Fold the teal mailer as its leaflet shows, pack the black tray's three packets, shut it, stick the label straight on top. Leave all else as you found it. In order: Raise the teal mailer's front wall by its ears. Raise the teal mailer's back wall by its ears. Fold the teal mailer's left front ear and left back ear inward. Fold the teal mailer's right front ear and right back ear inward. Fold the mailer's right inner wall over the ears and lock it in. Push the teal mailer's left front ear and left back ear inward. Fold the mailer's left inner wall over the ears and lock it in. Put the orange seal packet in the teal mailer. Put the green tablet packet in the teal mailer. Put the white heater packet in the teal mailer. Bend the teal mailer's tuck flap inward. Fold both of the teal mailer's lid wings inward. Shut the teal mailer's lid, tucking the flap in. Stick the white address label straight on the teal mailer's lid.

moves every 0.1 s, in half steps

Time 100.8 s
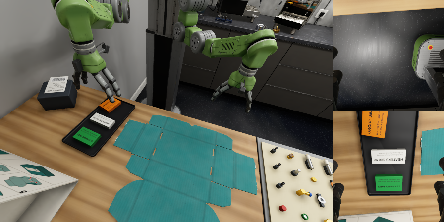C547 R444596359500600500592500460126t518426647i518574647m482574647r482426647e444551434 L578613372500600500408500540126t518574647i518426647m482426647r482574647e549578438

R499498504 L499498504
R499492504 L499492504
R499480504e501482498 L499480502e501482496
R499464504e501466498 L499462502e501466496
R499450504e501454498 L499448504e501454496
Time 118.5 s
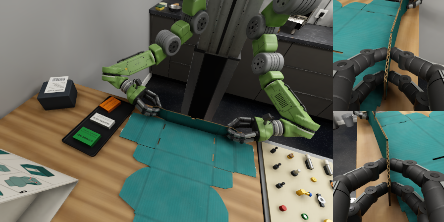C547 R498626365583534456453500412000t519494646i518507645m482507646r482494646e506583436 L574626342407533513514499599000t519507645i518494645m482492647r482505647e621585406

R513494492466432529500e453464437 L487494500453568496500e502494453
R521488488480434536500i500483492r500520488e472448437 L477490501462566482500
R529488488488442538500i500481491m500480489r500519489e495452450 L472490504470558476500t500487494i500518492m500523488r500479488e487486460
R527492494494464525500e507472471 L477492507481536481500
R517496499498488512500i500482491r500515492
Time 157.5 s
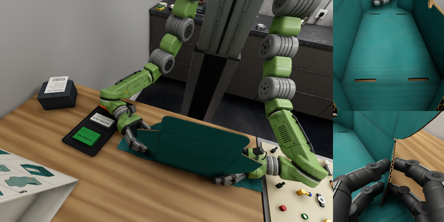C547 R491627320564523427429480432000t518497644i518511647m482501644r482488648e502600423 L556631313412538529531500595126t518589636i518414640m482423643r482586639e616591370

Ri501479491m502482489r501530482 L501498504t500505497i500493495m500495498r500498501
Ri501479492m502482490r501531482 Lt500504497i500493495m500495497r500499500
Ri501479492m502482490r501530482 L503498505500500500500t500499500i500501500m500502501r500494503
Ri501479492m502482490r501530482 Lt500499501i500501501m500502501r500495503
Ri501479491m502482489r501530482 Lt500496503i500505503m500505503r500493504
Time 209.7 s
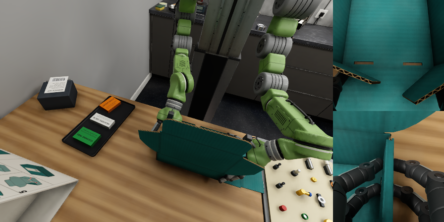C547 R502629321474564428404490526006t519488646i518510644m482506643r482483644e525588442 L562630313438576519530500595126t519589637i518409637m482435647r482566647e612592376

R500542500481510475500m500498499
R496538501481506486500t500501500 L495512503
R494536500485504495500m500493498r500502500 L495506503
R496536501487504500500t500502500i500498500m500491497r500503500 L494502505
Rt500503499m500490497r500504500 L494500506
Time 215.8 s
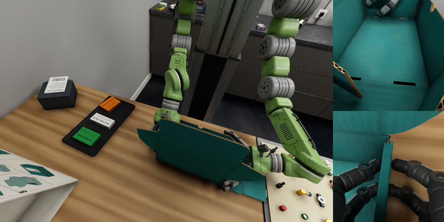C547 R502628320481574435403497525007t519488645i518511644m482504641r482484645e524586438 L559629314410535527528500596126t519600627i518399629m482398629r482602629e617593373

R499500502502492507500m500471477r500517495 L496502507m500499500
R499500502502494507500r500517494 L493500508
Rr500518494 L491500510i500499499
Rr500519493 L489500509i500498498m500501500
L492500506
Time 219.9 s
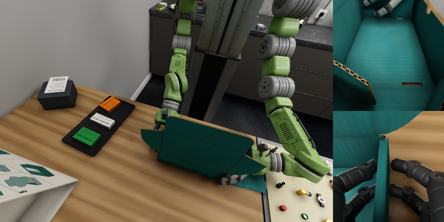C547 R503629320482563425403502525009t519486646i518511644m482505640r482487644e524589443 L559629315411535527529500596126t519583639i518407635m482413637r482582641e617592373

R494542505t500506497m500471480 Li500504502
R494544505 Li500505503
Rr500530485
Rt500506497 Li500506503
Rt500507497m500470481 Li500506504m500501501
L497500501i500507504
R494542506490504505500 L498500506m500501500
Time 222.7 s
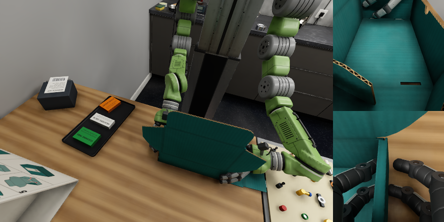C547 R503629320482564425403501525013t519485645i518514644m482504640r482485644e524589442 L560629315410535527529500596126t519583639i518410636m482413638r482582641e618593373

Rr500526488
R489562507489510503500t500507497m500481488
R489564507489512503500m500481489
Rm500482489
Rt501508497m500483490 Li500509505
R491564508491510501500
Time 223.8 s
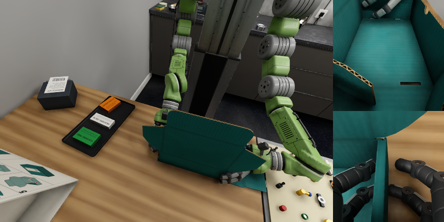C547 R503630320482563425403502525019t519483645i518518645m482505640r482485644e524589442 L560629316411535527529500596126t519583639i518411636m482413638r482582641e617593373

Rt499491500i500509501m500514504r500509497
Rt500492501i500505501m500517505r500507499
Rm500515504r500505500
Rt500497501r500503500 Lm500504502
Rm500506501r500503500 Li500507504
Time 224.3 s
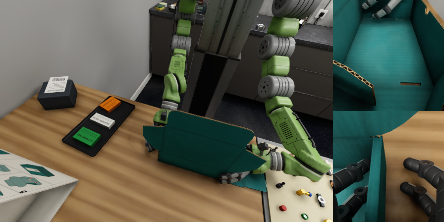C547 R502630320481564425403502526039t519473646i518527647m482524646r482480645e524589442 L560629315411535527529499596126t519583639i518411636m482413638r482582641e618593374

Rr500502500
R498558506490510505500r500501501 Li500506504
R498558506491510508500r500500501
Rr500499502 Li500506504
R500558506r500499502
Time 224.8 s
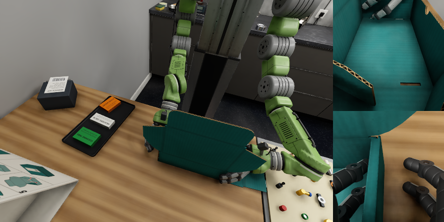C547 R501630320480563425403500526039t519472646i518528647m482528646r482477644e524589443 L560629316410535527529499596126t519583640i518410636m482413638r482582641e618593374

Rr500498503
Rr500497503 Li500506504
R503548505t500495500i500506500m500506500r500490503 Lt500505498i500504502m500500501r500504498
R508528507492508500500t500489500i500511500m500511500r500481503 L494502500t500501500i500510505m500507503r500496502
R510506507t500486500i500515500m500514500r500473503 L492502500t500495503i500517508m500514506r500488505
R511484505491508501500i500511500r500470502 L492502500t500491505i500519509m500517507r500484507
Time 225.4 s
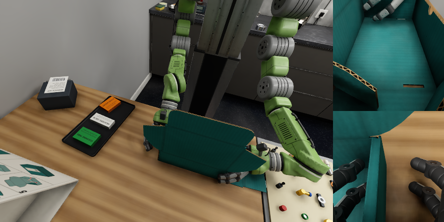C547 R502630320482563425404504526058t519462646i518537647m482536646r482469646e524589444 L559629315411536527529500596126t519584639i518414638m482416639r482582641e617593374

R511466505495508503500m500507500r500474500 Li500514507m500512506
R513452506508506500500r500494499 L496500507t500495502i500509504m500508503r500487505
R511446518530498499500r500506499 Lt500497501i500505502m500505502r500490504
R513426531553484498500r500510500 Lt500501500i500502501m500502501r500494503
R516418536561460500500 Lt500502499i500500501m500501500r500497501
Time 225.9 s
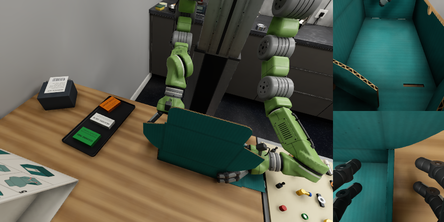C547 R506616325488580441402500521069t519457646i518543647m482543646r482454647e524582439 L558629315411535528529500596126t519583640i518416639m482417640r482582641e617593374

R516430530553430506500r500504500 Lt500503499i500499500m500500501
R513458519537410507500 Lt500502499i500499500m500498500r500498501
R510478507524400505500 Lt500502499m500497499r500499501
R506490502515396505500 Li500500499m500497498
R504494499511396505500 Lt500502499i500501501m500499499r500501500
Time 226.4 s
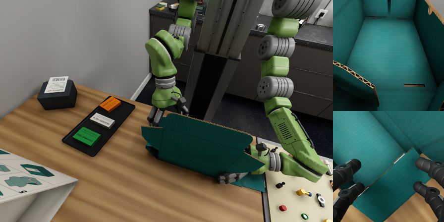C547 R510608329516593466415496448069t519457646i518543647m482543646r482457647e518570422 L558629315411536528529500596126t519586639i518412637m482414639r482583640e617593374

R505500497511400505500 Li500502501m500499499r500501499
R505508497511404504500 Lt500499500i500506503m500503501r500497501
R505510497508424502500 Lt500497501i500509504m500504502r500494502
R504506501504460501500 Lt500495502i500510505m500506503r500491504
Lt500493503i500512506m500510504r500486506
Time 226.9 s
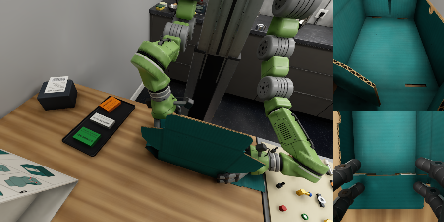C547 R511610328530595491471500404069t519457646i518543647m482543646r482457647e513564408 L558629315411536528529500596126t519584639i518415638m482418640r482584640e617593374

Lt500492504i500515507m500513505r500482507
Li500512506
Lt500496502i500509504m500510504r500485506
Lt500499501i500505502m500507503r500490504
R499502502 L500502500t500501500i500502501m500505502r500493503
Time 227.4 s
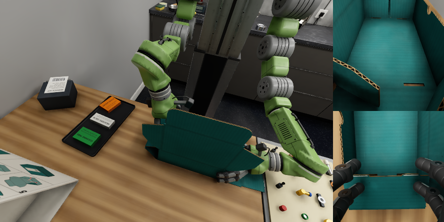C547 R511610329529595491471500404069t519457646i518543647m482543646r482457647e513564408 L558629315411535527529500596126t519582641i518418640m482419641r482581641e617593374

Lt500502499i500499500m500502501r500495502
Lt500503499i500497499m500500501r500497501
Lt500503499i500496498m500498500r500499501
Lt500503499i500499500m500497499r500501500
Lt500502498m500497498r500502499
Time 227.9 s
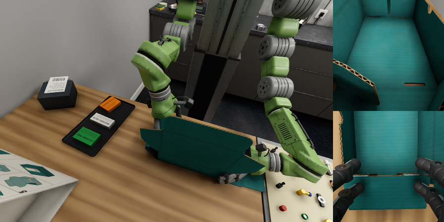C547 R511610329529595491471500404069t519457646i518543647m482543646r482457647e513564408 L558629315411536528529500596126t519586639i518411637m482415640r482584640e617593374

L501500503t500502499i500501501m500497498
Lt500502499m500497498r500501499
Lt499500500i500504502m500500499r500498501
Lt500496502i500508504m500505502r500493503
Lt500495502i500509504m500507503r500491504
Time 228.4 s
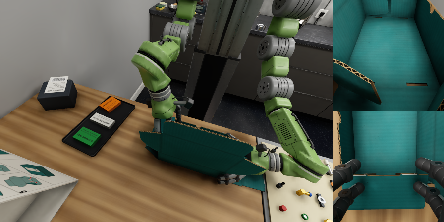C547 R511610329529595491471500404069t519457646i518543647m482543646r482457647e513564408 L558630315411536527529500596126t518587638i518411637m482414638r482586639e617593374

R495494503504508495500t500505500i500496500m500495500r500505500 Lt500493504i500512506m500509505r500487506
R481478509517526480500t500510500i500490500m500490500r500510500 Lt500493503i500513506m500510504r500485506
R467472513530542465500t500512500i500488500m500488500r500512500e456466472 Lt500494503i500512506m500509504r500485507
R460482513537554455500t500507500i500492500m500493500r500507500e444482470 Lt500497501i500506503m500507503r500490505
R460496515541560450500t500506499i500492499m500491499r500509499e440496477 Lt500499500i500502501m500504502r500492503
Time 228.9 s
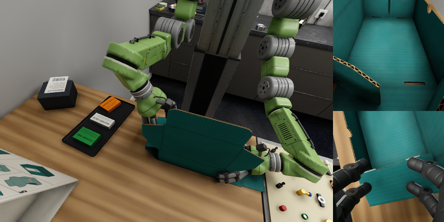C547 R505606331552585497446531422047t519469646i518532647m482532646r482468647e506559403 L558629315411535527529500596126t518582640i518418640m482419641r482582641e617593374

R459504517541562448500t500514497i500480495m500479495r500521495e441504488 Lt500501499i500499500m500502501r500495502
R461510519541562448500t500523493i500468489m500468489r500533489e444520497 Lt500503499i500497499m500499500r500497501e499498497
R462520520541560450500t500521494i500472490m500472490r500528490e450536507 Li500497499m500501500r500498501e499494496
R462526520541560450500t500491503i500513504m500513504r500487504e455548517 Li500502501m500499499e499492496
R462532520541562450500e463554526 Li500503502m500498499r500499501e499494496
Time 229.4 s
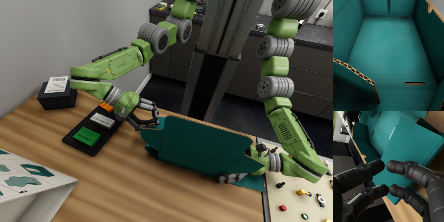C547 R497609334580558488441576471001t519488642i518506639m482508640r482492640e492565404 L558629315411536527529500596126t518585639i518412638m482417640r482583640e617592374

R467542519540558454500t500484505e473554532 Lt500501499i500503501r500499500e499494496
R483558514533548462500m500509502 Lm500498499r500499500
R502556507521536473500
R521532500509522486500e506522514 Lt500498501i500506503m500503501r500495502e499506496
R529504494499516504500 Lt500494503i500511506m500509504r500489505
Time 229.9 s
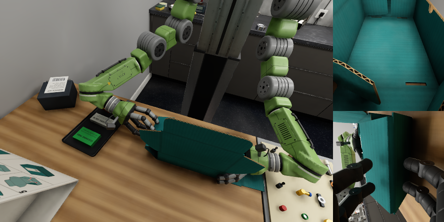C547 R494620336586537466465593512040t519472647i518528646m482528646r482472646e490576412 L558630315411536528529500596126t518585639i518413637m482416640r482584639e617592374

R531488489497520524500 Lt500491504i500517508m500514506r500483507
R527484487496528539500 Lt500492504m500512505r500483507
R527482481493532548500 Lt500495502i500510504m500510504r500485506
R530486478491532556500 Lt500498501i500504502m500507503r500490504
R531488474487532561500 Lt500501500i500501501m500504502r500493503
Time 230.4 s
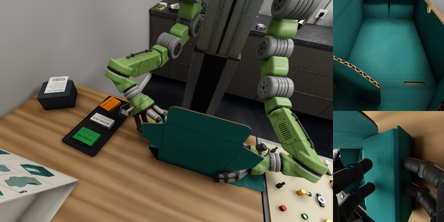C547 R500618331558562447438576520040t519472647i518528647m482529646r482472646e509582427 L558629315411535527529500596126t518581641i518419641m482419641r482581641e617593374

R532490472483532562500 Li500499500m500502501r500495502
R529492473481528561500 Lt500503499i500498499m500501500r500498501
R525494481482522551500 Lt500503498i500497498m500499499r500500501
R514496490489512528500m500498500 Lt500503498i500499500m500497499r500501500
R504500499495504509500m500497500 Lt500503498m500497498r500501499
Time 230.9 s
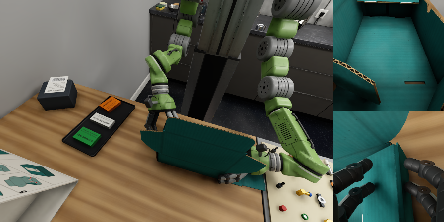C547 R505616324513570430414544528040t519472647i518528647m482530647r482472646e522586440 L559630315411535527529500596126t518586639i518411637m482416639r482584640e617593374

Re498530493 Lt500501500i500504503m500499500r500498501
Re497530491 Lt500498501i500508504m500503501r500495502
Rm500497500 Lt500495503i500511506m500507504r500492504
Lm500506503
Rm500496500 Li500509504r500492503
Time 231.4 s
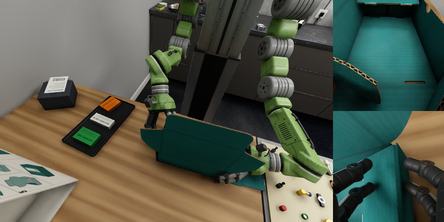C547 R505616324513570429414544528040t519472647i518528647m482529647r482472646e522589440 L558629315411535527529500596126t518583640i518415639m482418641r482583641e617593374

Lt500499500i500505502m500502501r500495502
Lt500502499i500501500m500499500r500497501
Li500498500r500499501
Rm500497499 Lt500502499i500499500r500498501
Li500502501m500499499r500499500
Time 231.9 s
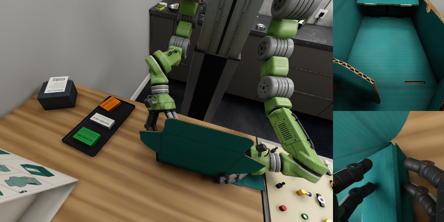C547 R505617324513570430414544528040t519472647i518528647m482528647r482472646e522589440 L558630315411535527529500596126t518585639i518411637m482416640r482583640e617593374

Lt500501499m500498498r500499500
R502500501500500508500t500505500i500496500r500504500 L499498502497502501500t500501499i500503501r500501500
R508504496495504530500i500495500m500499500r500505500 L499498502491506503500t500499501i500505503m500501501r500497502
R513506493491508550500t500505500 L499498502486510504500t500496502i500510505m500507503r500491504
R513510498492508560500t500505500i500495500r500499500 Lt500492504i500516508m500513506r500484506
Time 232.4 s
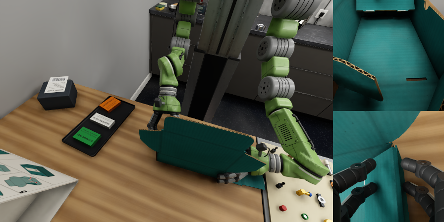C547 R506617323498569427408527529031t519477647i518524646m482527647r482476646e524590443 L558629315411535529532505594126t519585639i518412637m482417640r482584640e617592373

R511510504494504561500t500505500i500495500r500498500 Lt500494503i500514507m500510504r500488505
R506510506492502560500t500505500i500495500m500499500r500498500 L499500504t500497501i500508504m500505502r500492503
R505510506493500556500t500505500i500495500 Lt499500500i500502501m500502501r500495502
R503508505495498549500t500505500i500495500 Lt500501499i500499499m500500501r500497501
R501504504496496539500t500505500i500500499 Lt500502499i500498499m500499500r500498501
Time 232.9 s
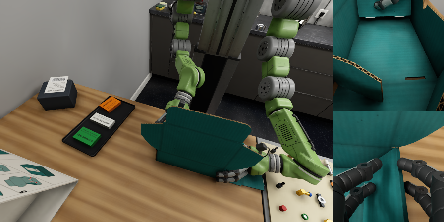C547 R507620324462553424407477530017t519486647i518519647m482527647r482474646e525594448 L558630315411535529533506594126t518583640i518416639m482419641r482581641e617592372

R498502506496496528500t500505500i500501499 Lt500503499i500497499m500498499r500500501
R496502507495498517500t500504498i500492497m500492498r500507498 Lr500501500
R494500505496500505500t500503498i500490498m500490498r500509498 Lm500497498
R492498504499500497500t500502498i500490498m500492498 Lt500501499i500501500m500496498r500501499
R495496503498500493500t500502499i500492498m500495499r500508499 Lt500501499i500501500m500496498r500502499
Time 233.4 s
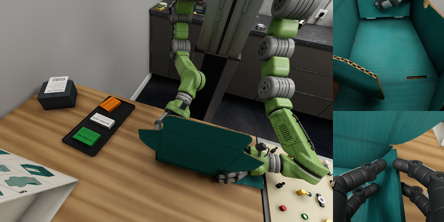C547 R506620324459547422409469529007t519491645i518513645m482518645r482478646e525596450 L558630315411535529533506594126t518586639i518412638m482416640r482584640e617592372

R497498503498500493500t500502499i500493497m500496499r500507498
R499498504498500493500t500503499i500493497m500496499r500508498 Lt500498501i500503502m500502501r500497501
Rt500505499i500490497m500492498r500511497 Lt500494503i500508504m500508503r500491504
Rt500506498i500491497m500491497r500511496 Lt500492504i500510506m500511505r500488505
Ri500493498r500509497 Li500510505
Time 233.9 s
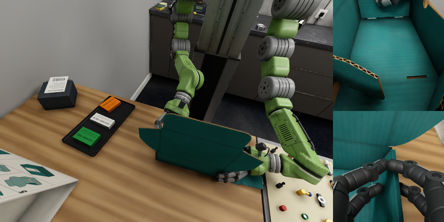C547 R505619325461548422408474530000t519494644i518506643m482515644r482486644e525596451 L558629315411535529534506594126t518584640i518415639m482421642r482582641e617592372

Rt500499501i500503502m500501501r500498501 Lt500494503i500509505m500506503
Lt500497502i500504502m500502501r500493503
R499498502i500502501 Lt500500501i500499500m500499500r500497502
Rt500503499i500497498m500496498r500503499 Lt500501500i500497499m500497499r500499501
Rt500511495i500484492m500482493r500516494 Lt500502499i500497498m500496498r500501500
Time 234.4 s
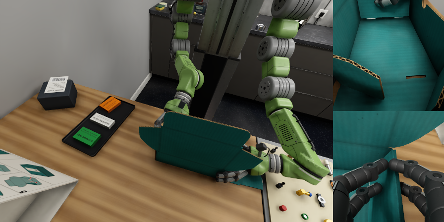C547 R505619325461548422408474530000t519494645i518507644m482517645r482484645e525596451 L558630315411535530534506594126t518584640i518414639m482419642r482582641e617592372

R499500502t500512494i500482491m500480491r500519492 Lt500502498i500499499r500502499
Rt500509496i500487494m500485494r500513495 Lm500495497
Rt500501500i500498500m500499500r500499501 Lt500501500i500501501r500501500
Rt500498501i500502502m500503502r500494503 Lt500500501
R501500503i500502501 Lt500496502i500505503m500503502r500495502
